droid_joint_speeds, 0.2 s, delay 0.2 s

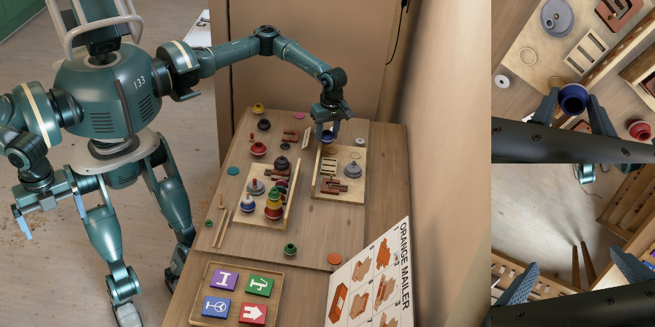R joints -22 135 29 112 -51 76 -143, 392 -278 261, 0 0 -100, 0 100 0, 110. L joints 85 96 -87 93 -89 88 -18, 334 575 112, 0 -1 -100, -26 -97 1, 44. Torso joints 355. Base. Camera 1287 -307 1088, -65 39 -65, 53 85 -2

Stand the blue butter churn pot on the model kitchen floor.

[0.01, -0.01, 0.00, 0.01, 0.00, 0.00, 0.00, 0.00, -0.18, -0.52, -0.05, -1.13, 0.10, -0.22, -0.62, 0.66, 0.000, 0.000, 0.000, 0.00]
